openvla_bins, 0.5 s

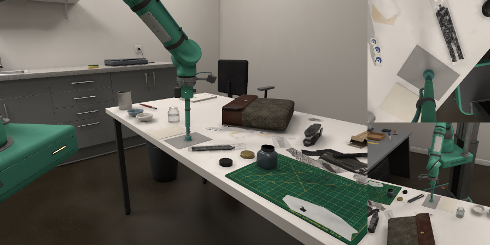R 17 67 900, 3 96 29, -20 29 -94, 40. Camera 326, -3 -96 -29

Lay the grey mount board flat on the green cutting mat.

127 130 129 129 128 127 0
